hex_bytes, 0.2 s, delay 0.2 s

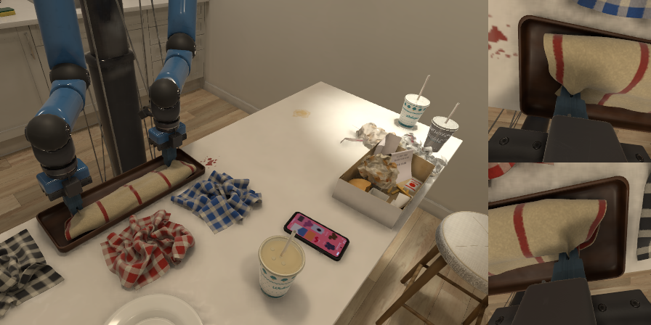R -361 610 534, 0 100 0, -68 0 -73, 3. L -169 610 739, 0 100 0, -68 0 -73, 3. Base. Camera 1560, 6 63 78, 100 -9 0

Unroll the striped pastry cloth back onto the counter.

80080080080080080093E80080080080080080093E800800800
